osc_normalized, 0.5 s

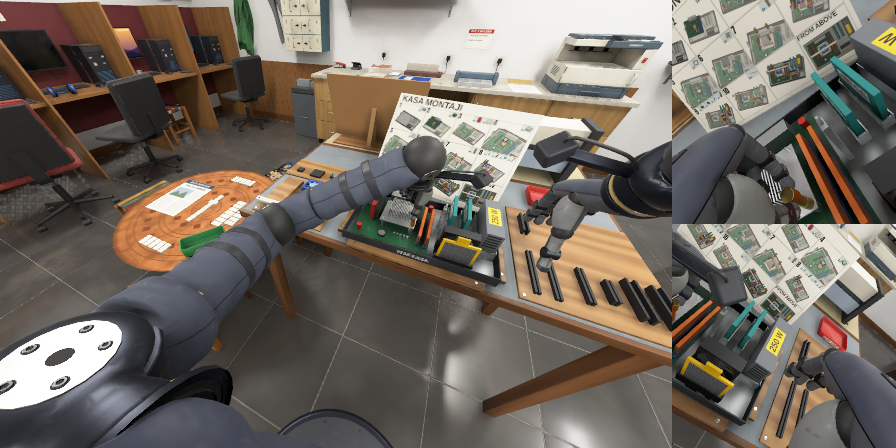R 499 -151 996, 0 0 -100, 100 0 0, 96, tips 15 -12 123, 21 106 124, 4 106 125, -13 107 122, -28 104 102. L 617 46 890, 1 0 -100, -100 -3 -1, 3, tips 12 -34 125, 18 -59 125, 7 -45 70, -10 -41 63, -22 -41 56. Base. Camera 125 36 1262, 66 32 -68, 44 -90 0

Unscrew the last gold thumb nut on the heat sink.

[0.000, 0.000, 0.000, 0.000, 0.000, 0.000, -1.00, 0.000, 0.000, 0.000, 0.000, 0.000, 0.000, 0.000, 0.000, 0.000, 0.000, 0.000, 0.000, 0.000, 0.000, 0.000, 0.000, 0.000, 0.000, 0.000, 0.000, 0.000, 0.79, -0.059, 0.112, 0.028, 0.012, -0.110, 0.024, 0.000, 0.000, 0.000, 0.000, 0.000, 0.000, 0.000, 0.000, 0.000, 0.000, 0.000, 0.000]
